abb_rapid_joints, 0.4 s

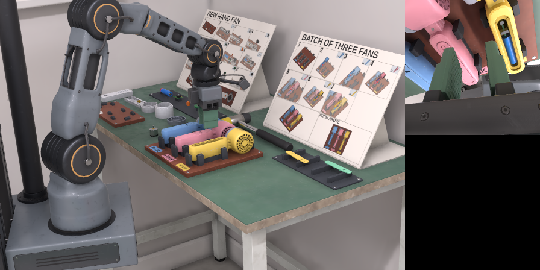R joints -31 12 109 0 60 25, 407 213 103, 0 0 -100, 12 -99 0, 30. Torso joints 366. Base. Camera 156 -1458 688, 13 93 -35, 99 -16 -6
MoveAbsJ [-31.5,11.6,108.8,0.2,59.6,24.5], vmax, fine, tool0;
g_MoveTo 30.0;
Set_torso [366.2];
Set_base [0.0,0.0,0.0];

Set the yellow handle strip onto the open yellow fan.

MoveAbsJ [-25.8,16.1,102.2,0.0,61.4,36.9], vmax, fine, tool0;
